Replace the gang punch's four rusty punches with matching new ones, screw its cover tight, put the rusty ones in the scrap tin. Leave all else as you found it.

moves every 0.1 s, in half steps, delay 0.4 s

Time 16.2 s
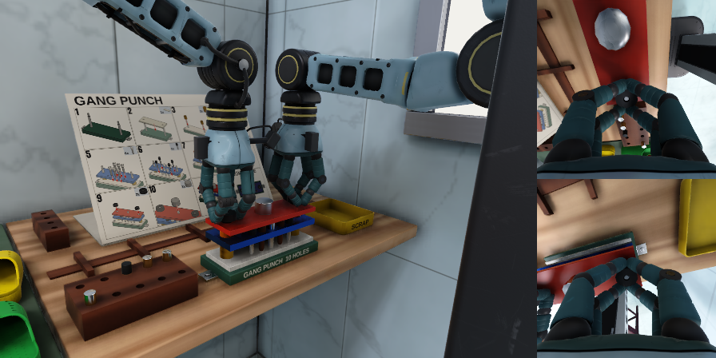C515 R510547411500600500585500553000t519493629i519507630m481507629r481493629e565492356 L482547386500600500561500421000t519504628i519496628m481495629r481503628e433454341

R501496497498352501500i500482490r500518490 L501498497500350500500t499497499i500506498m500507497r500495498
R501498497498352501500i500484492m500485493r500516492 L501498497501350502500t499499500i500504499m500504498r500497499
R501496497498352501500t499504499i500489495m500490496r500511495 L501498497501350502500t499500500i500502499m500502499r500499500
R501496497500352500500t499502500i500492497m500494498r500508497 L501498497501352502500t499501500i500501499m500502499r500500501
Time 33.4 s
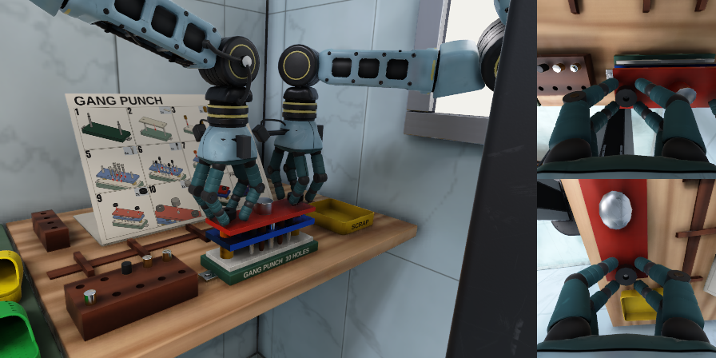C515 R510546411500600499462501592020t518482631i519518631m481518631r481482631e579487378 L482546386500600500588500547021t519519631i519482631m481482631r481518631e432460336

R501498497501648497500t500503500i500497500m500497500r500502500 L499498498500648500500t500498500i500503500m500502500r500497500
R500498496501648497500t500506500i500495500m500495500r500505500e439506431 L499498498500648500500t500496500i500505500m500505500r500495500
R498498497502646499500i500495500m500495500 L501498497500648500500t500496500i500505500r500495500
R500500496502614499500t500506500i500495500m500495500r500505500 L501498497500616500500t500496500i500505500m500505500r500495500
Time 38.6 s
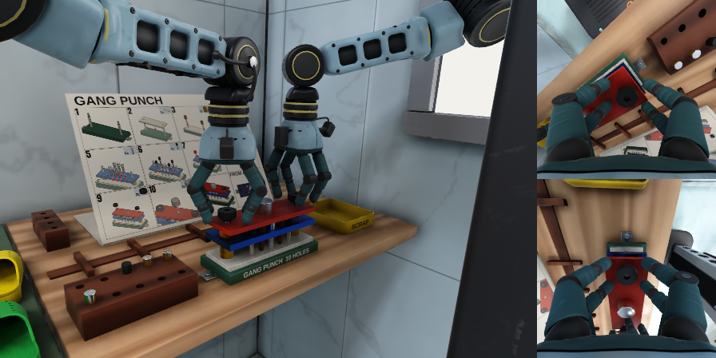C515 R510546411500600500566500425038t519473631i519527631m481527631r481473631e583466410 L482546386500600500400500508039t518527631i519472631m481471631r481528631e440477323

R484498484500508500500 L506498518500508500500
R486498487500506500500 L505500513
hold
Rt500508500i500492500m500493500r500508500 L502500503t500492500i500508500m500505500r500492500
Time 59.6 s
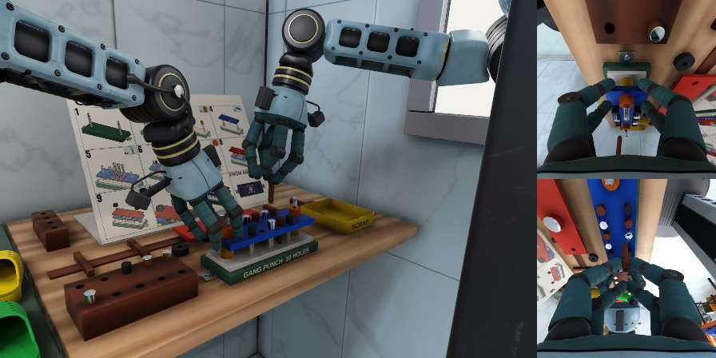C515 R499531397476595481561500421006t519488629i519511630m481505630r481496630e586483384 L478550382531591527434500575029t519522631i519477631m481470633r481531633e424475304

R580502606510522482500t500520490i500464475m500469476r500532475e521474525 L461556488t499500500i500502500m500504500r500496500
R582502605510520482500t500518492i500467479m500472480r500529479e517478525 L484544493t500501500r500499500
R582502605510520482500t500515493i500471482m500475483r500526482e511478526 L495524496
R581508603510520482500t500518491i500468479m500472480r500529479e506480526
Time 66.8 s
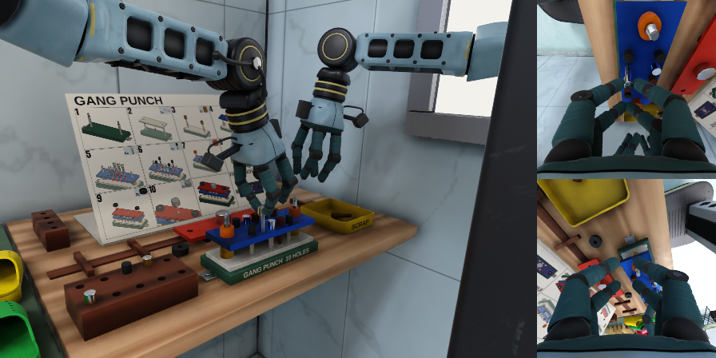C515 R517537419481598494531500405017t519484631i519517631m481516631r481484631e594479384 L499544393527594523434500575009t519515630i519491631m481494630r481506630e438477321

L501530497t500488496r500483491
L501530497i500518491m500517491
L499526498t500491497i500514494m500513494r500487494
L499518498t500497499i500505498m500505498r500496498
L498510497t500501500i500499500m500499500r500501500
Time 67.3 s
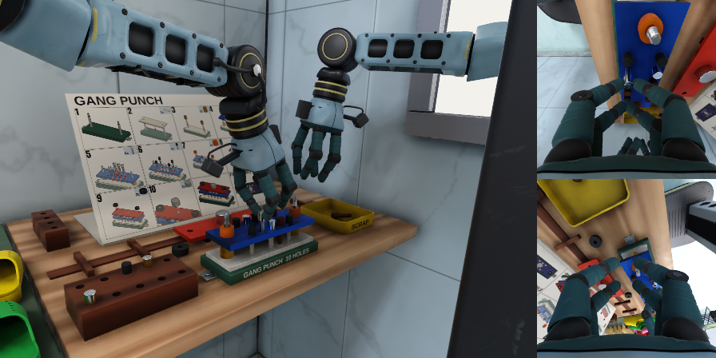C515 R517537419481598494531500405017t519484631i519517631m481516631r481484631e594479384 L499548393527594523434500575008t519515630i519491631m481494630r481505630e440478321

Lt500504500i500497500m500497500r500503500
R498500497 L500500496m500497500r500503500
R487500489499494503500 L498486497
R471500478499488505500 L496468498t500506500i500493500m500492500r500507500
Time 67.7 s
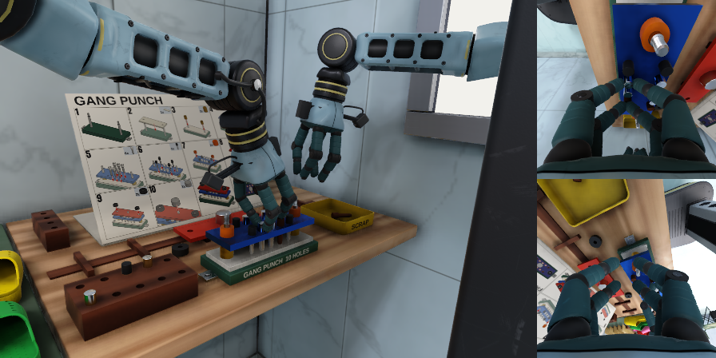C515 R517537419481598494531500405017t519484631i519517631m481516631r481484631e594479384 L499551393527594523434500575009t519515631i519490631m481494631r481506630e441479321

R444502459496476509500 L486446492498500504500t500507500i500490500m500487500r500513500
R419504441495466512500 L467436482494500506500t500503500e458478499
R402504428493458516500 L436450466488500512500t500500501r500509501
R396506424493456516500e431526501 L407478452486500515500t500499501
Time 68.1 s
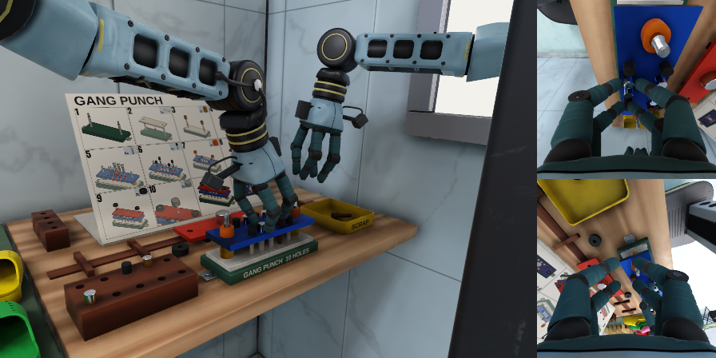C515 R516537418480598493534500406017t519484631i519517631m481516631r481484631e593480384 L499549393526594523434500575016t519519630i519487631m481490631r481510630e440478321

R400522429490458515500 L403522450484500516500m500498500
R413540438491464512500 L417554458487500514500
R443554457493476509500 L449568472490500511500
R472558477 L475562485
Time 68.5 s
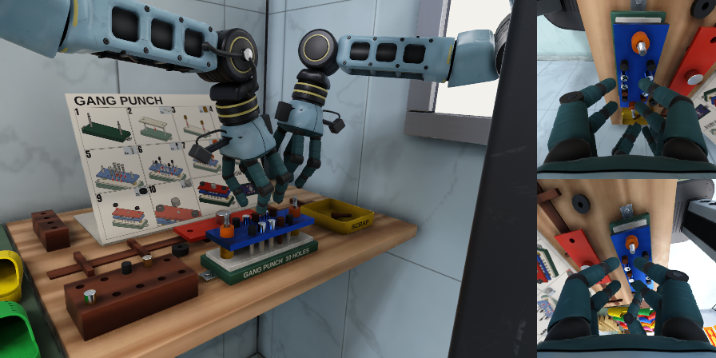C515 R504538410476596486550500413017t519484631i519517631m481516631r481484631e587482385 L493542390523595520434500575028t519523631i519478631m481479631r481521631e435476320

R493552492 L494548494
R501542497 L501536497
L501522497
R501512497t500504501i500494500m500495500r500504501 L500514496r500501500
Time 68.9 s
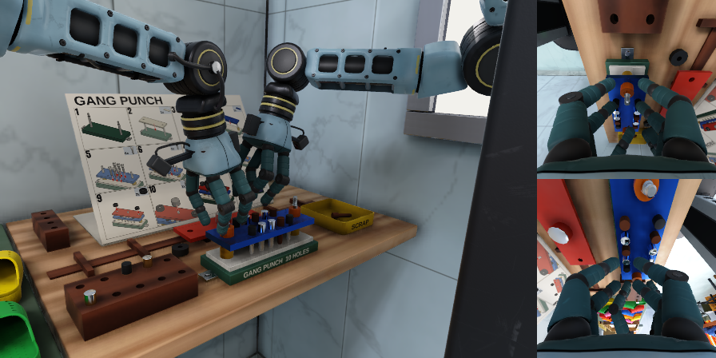C515 R490546400474594477566499425017t519484631i519517631m481516631r481484631e575486384 L480551384515598513434500575029t519522631i519478631m481478631r481522631e430475316

hold
R500504500t500504500m500494500r500505500 Lm500499501
Rt500499500i500494500m500494500r500506500 Lr500501501
Ri500499500m500494500r500506500 Lm500499502
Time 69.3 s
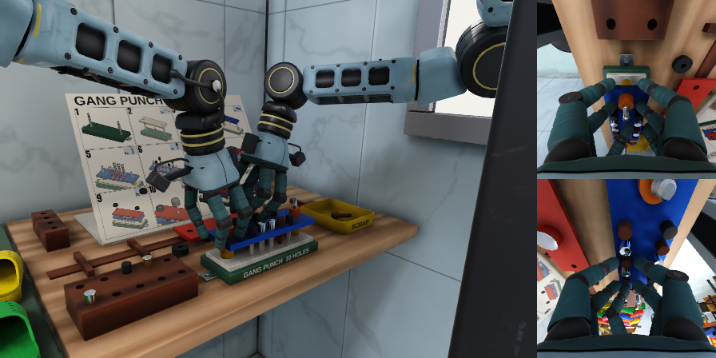C515 R490551400473594477566500425016t519484631i519516631m481516631r481484631e574486384 L480554384515598514434500575029t519522631i519478631m481478630r481522631e431476316

Rm500494500r500506500
Rt500502499i500498499m500497499 Lm500498502
Rt500513495i500483493m500485492r500515492
Rt500522489i500469482m500472481r500528481 Lr500500502
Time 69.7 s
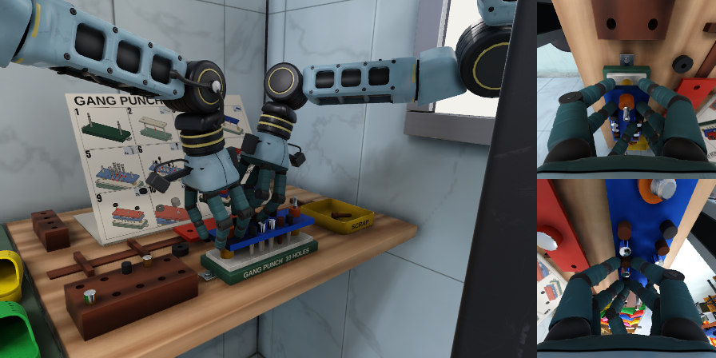C515 R490551400474594477566500425011t519485632i519512632m481509631r481490631e574486384 L480554384515598514434500575029t519522631i519478631m481478630r481522630e431476316

Rt500528484i500461472m500464471r500536471 Lm500497502
L498514497r500501502
Ri500463473 Lm500497502
hold
R500498500
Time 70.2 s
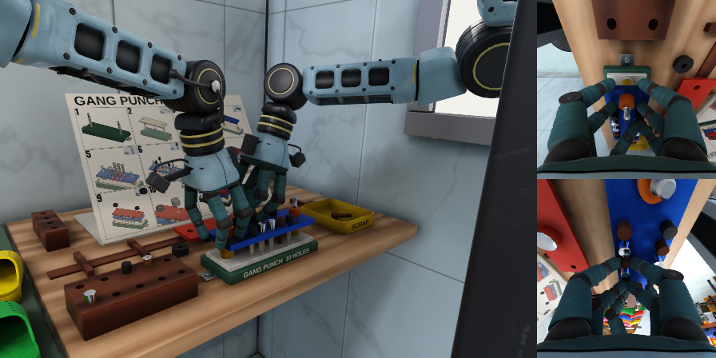C515 R490551400474594477566500425007t519487631i519510630m481505630r481495630e574486384 L480554384516598514434500575029t519522631i519478631m481478631r481522631e431476316

R500490500
R500482500 Lr500502501
R502474499t499524487i500466477m500469476r500531476
R500464500t499526485i500463473m500466472r500534472 Lm500497501r500503501
R502456499
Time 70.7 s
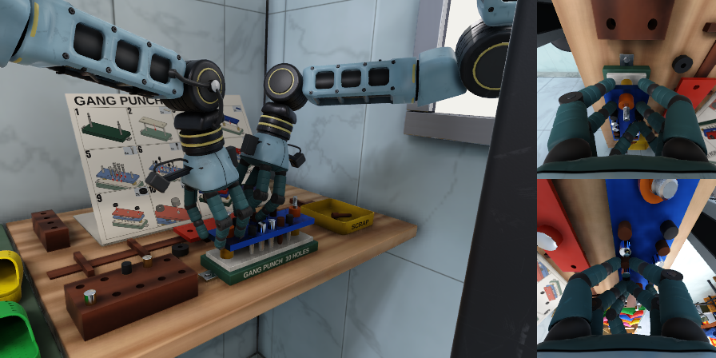C515 R490551400474594477566500425006t519487630i519509630m481505630r481495630e574486384 L480554384516598514434500575029t519522631i519478631m481478631r481522631e431476316

R501442502e506498503
R501434502
R512428509502502499500 L500508496r500504502
R529426522504506495500 L500496496
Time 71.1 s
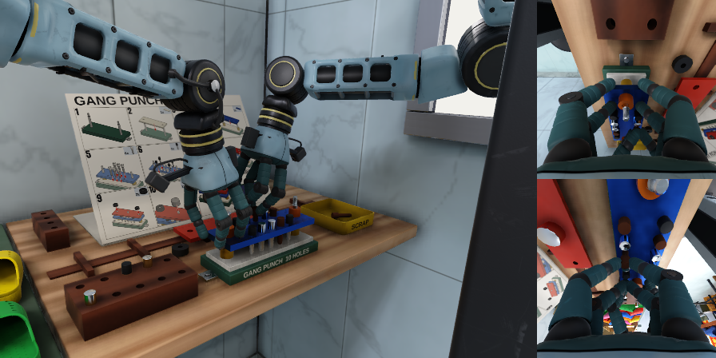C515 R490547400473593477566500425006t518487630i519510630m481504630r481495630e575486385 L480554384516598514434500575029t519522631i519478631m481478631r481521631e431476316

R556440544508512490500 L500474496m500496502
R580466562511518487500 L498446497
R598488572512522484500e560472511 L486428492502500499500t500494500i500505500m500506500r500494500
R608500578510522482500e561470509 L460428479506500494500m500508499r500492499
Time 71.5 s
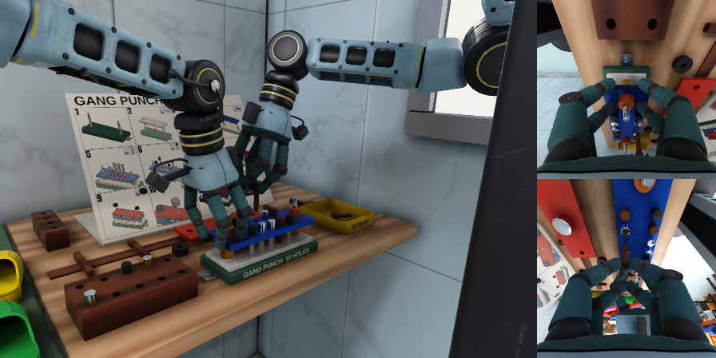C515 R492535401473594478565500424006t518487630i519510630m481504630r481495630e578485386 L480554384516598514434500575029t519522631i519478631m481478631r481522631e431476316

R609502580512522481500e556470509 L428448464510500489500i500505500
R608502583511524480500e551468512 L403474453514500485500t500494498i500510497m500513496r500487496
R607502584511524480500e547468512 L399508450513500483500t500499500i500501500m500502499r500498499
R608502585511524480500e542466512 L409540456513500486500
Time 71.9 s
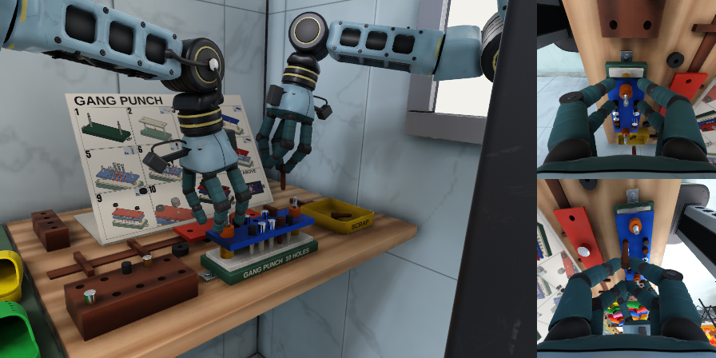C515 R506531413479597486556500417006t518487630i519510630m481504630r481495630e587481388 L478544383516598514434500575022t519518631i519481631m481479632r481521632e426473314

R608508583511524480500e537468511 L435558468508500490500t500502501
R608520583508524479500e528472512 L464558482506500494500
R595544572508520482500e514486508 L485542490
R572574555505516485500e497502502 L495524496
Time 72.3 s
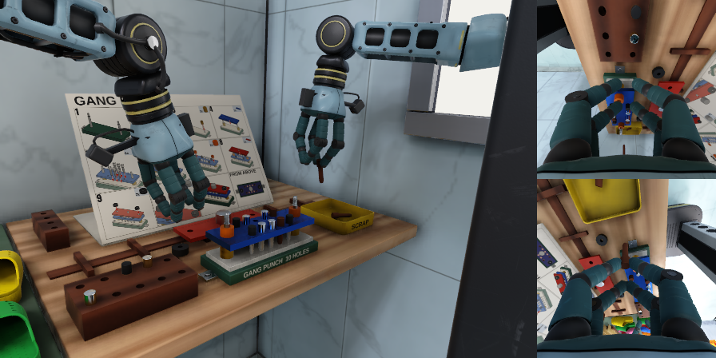C515 R524532427488599494545500411006t518487630i519510630m481504630r481495630e596475390 L463543376524595521434500575014t519515631i519485630m481485630r481514630e416469299

R544588532504510491500
R521580513
R508558502
hold
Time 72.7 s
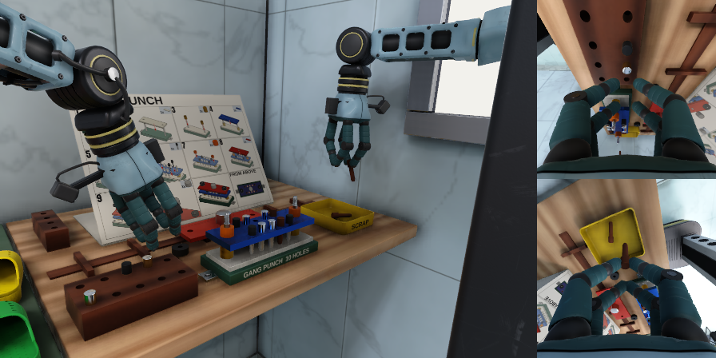C515 R540538439497600499534500406006t518487630i519510630m481504630r481495630e599472391 L458551374527594523434500575017t519516631i519483631m481484631r481516631e416469296

hold
R498502497502500499500t501524487i499465476m500468476r500531476
Rt501518492i499472484m500475484r500524484
Rt500512495i499481490m500483490r500516490
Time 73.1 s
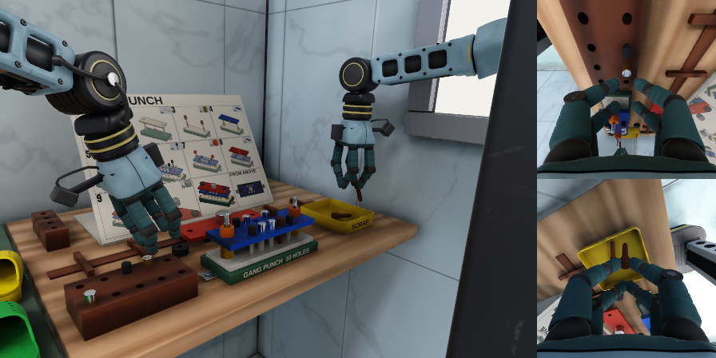C515 R543549441500600499531499405006t518487630i519510630m481504630r481495630e596474390 L458552374526594523434500575017t519516631i519483631m481484631r481516631e416469296

R499502498t500511496i499482492m500485492r500515492 L501500497
R499514498t500510496i499484493m500487493r500514493 L501508497
R501530497i499485493m500488493r500513493 L501516497
R500546496t500509497i499485494m500489494r500512494 L501524497
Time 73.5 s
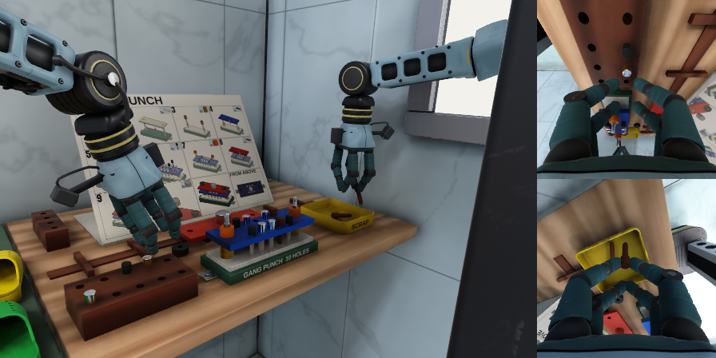C515 R542549441500600500531500405006t519487630i519510631m481505630r481495630e596474390 L458551374526594523434500575017t519516631i519483631m481484631r481516631e416469296

R498556497i499486494r500511495 L501526497
R487552494i499485493m500488494r500512494 L501526497
R478544490t500511496i499483492m500486493r500514493 L501522497
R472532488t500513495i499480490m500484491r500516491 L499514498
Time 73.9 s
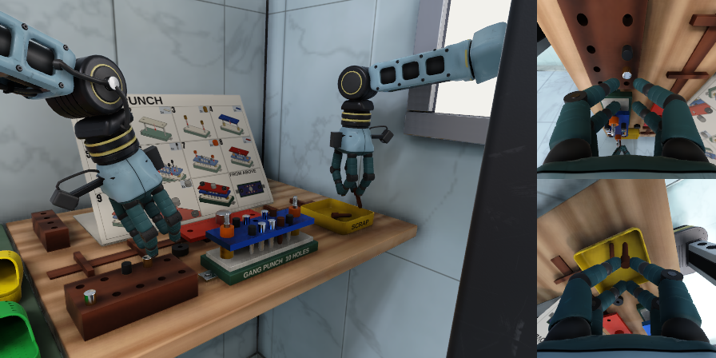C515 R542553441500600500531500405008t519487631i519511631m481505630r481494630e595475390 L458554374526594523434500575017t519516631i519483631m481484631r481516631e417470297

R474528487t500510496i499484493m500487493r500513493 Lt500495500i500505500m500504500r500496500
R482520492t500503499i500495498m500495498r500505498 Lt500495500
R491512496t500498500i500501500m500501500r500499500 Lt500495500m500504500r500496500
Rt500496500i500503500m500503500r500497500 Li500501500m500504500r500496500
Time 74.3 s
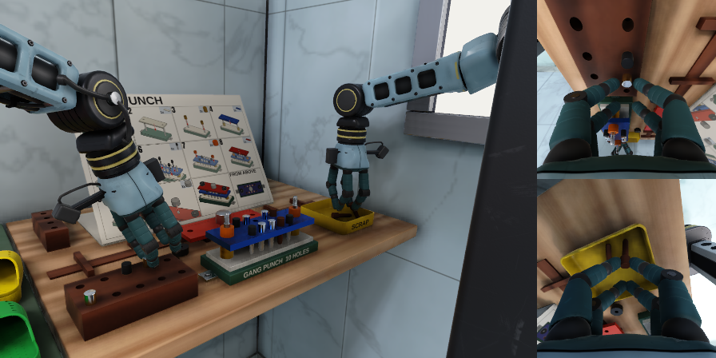C515 R539561440500600500531500405007t519487631i519510631m481505630r481494630e590478390 L458557374526594523434500575017t519516631i519483631m481484631r481516631e419471297

Rt500495500i500504500m500504500r500496500 Lt500499499m500504500r500496500
Lm500504500r500496500
Rt500501500i500503500m500507500r500493500 Lm500504500r500496500
Rt500502500i500502500m500507501 Lm500504500r500496500
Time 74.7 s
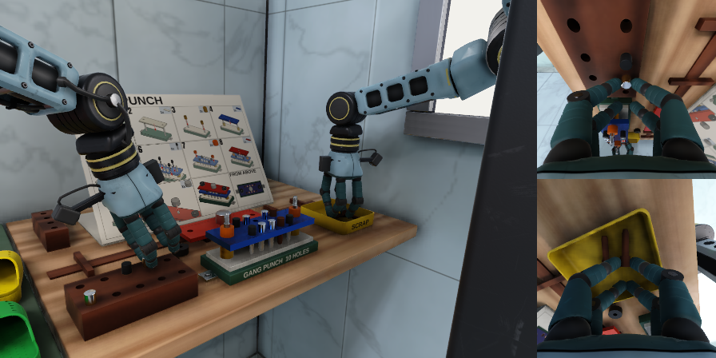C515 R537564440500600500531500405011t519485631i519512631m481507630r481492631e587479390 L458557374526594524434499575011t519513632i519486631m481488631r481512631e419471297

L501500497t500499500i500499500m500504500r500496500
Ri500501500r500497501 Lt500497499i500505498m500504498r500496498
Rm500502500 Lt500490496i500514494m500513493r500487493
Lt500485493i500523488m500521487r500479487
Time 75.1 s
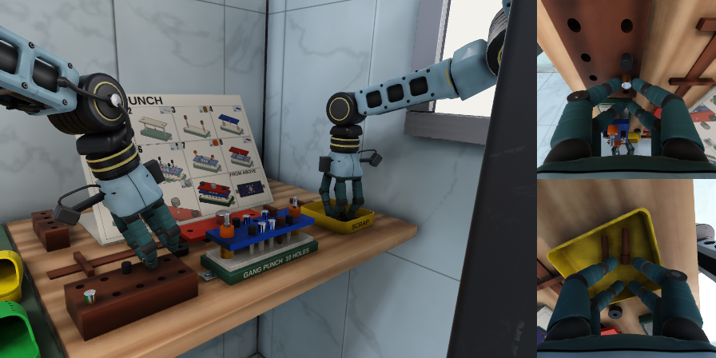C515 R537564440500600500531500405016t519483631i519515631m481511630r481488631e587479390 L458557374526594523434500575011t519514631i519487631m481492631r481508631e419471297

Rm500501500 Lt500484492i500525487m500522486r500478486
L501492497t500491496i500515493m500513493r500487493
L501480497t500494498i500510496m500508496r500492496
R501492497 L501464497
R501476497 L501452497
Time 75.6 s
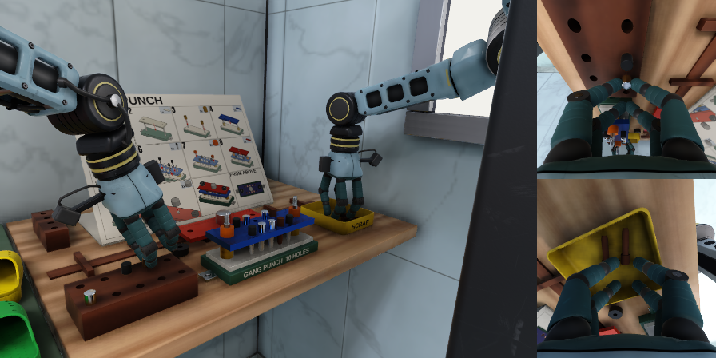C515 R537564440500600500531500405016t519484631i519516631m481516631r481484631e588479390 L458558374526594523434500575007t519512630i519488630m481495630r481505630e419471297

R501454497 L499440498
R501432497e523488500 L502432499
R497410495 L504420502t500493497i500512495m500510495r500490495
R490392487499500503500 L512404509t500491496i500514494m500513494r500487494
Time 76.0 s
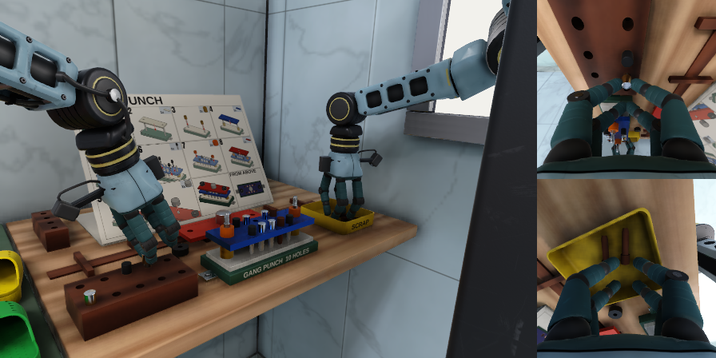C515 R537563440500600500531500405016t519484631i519516631m481516631r481483631e588479390 L458554374526594524434500575008t519512630i519488630m481494630r481506630e417470296

R473394470498500508500 L530406524t500489495i500517492m500515492r500485492e487480526
R448414442495500515500 L558426545t500488495i500519491m500517491r500483491e506496557
R427442422492500521500 L584456564t500487494i500522489m500519489r500481489
R415466411491500524500 L597478575t500485493i500524488m500522487r500479487
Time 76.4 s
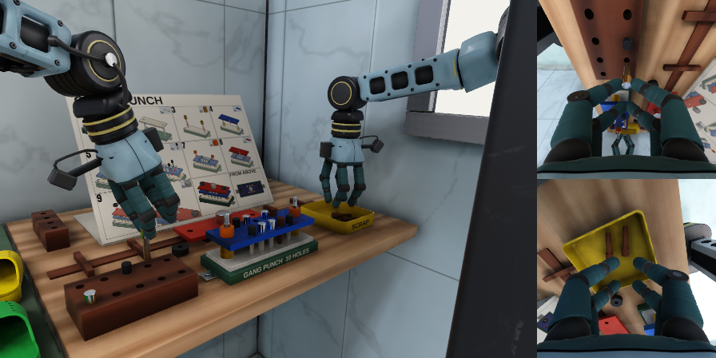C515 R537552439500600500531500405016t519484631i519516631m481516631r481484631e593477390 L458543374526594524434500575008t519512630i519488630m481494630r481505630e414466295

R420480415491500524500e486524469 L603492581
R436490431492500518500e486522471 L604496583m500521487
R458494453494500513500 L604498583r500479487
R479496475 L603500581
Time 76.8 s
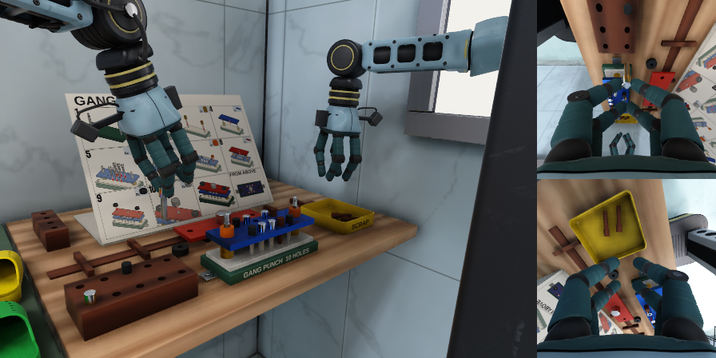C515 R528539430492600498531501405016t519484631i519516631m481516631r481484631e595476387 L467532382526594523434500575007t519512630i519488630m481494630r481505630e417467306

R491498489 L591514569
L571536554
L543550533
L520554514
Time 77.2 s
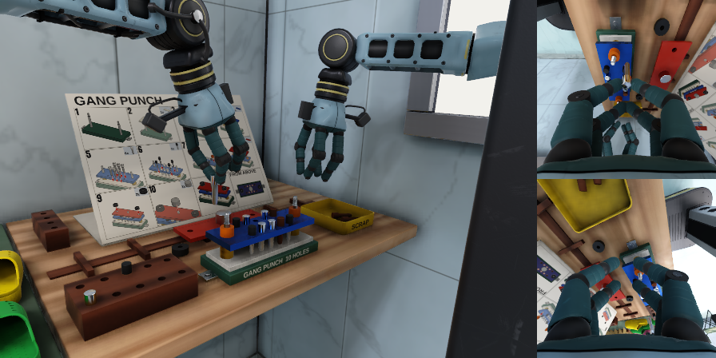C515 R518537420482598494531500405016t519484631i519516631m481516631r481484631e594479384 L484531396526594523434500575007t519512630i519489630m481495630r481505630e429471322

L505542501
L501526497
hold
hold
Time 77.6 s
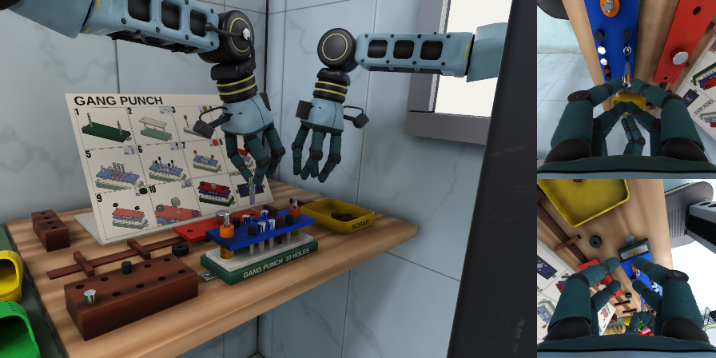C515 R518537420481598494531500405016t519484631i519516631m481516631r481484631e593479384 L496537405526594523434500575007t519512630i519489630m481495630r481505630e439472329

hold
hold
hold
hold
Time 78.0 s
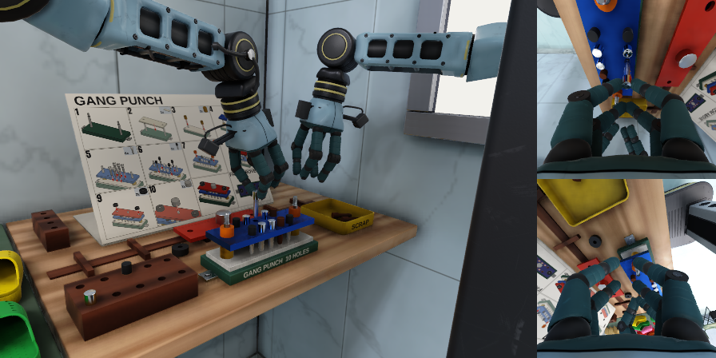C515 R517537419481598494531500405016t519484631i519516631m481516631r481484631e593479384 L496541405526594523434500575007t519512630i519489630m481495630r481505630e441473329

L498500497
hold
L498498497
L498498497
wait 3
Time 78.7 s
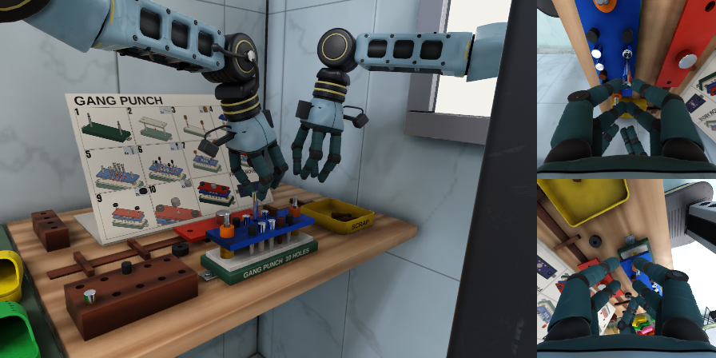C515 R518537419481598494531500405016t519484631i519516631m481516631r481484631e593479384 L496541405526594523434500575007t519512630i519489630m481495630r481505630e441473329

L500504496
L500510496
L500514496
L501514497
L501510497
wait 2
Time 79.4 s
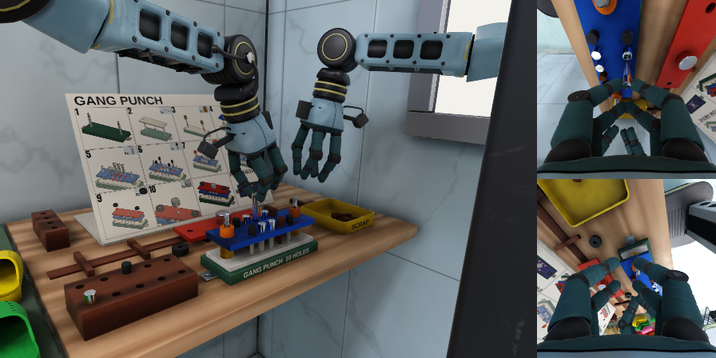C515 R517537419481598494531500405016t519484631i519516631m481516631r481484631e593479384 L496543405526594523434500575007t519512630i519489630m481495630r481505630e441474329

hold
hold
hold
hold
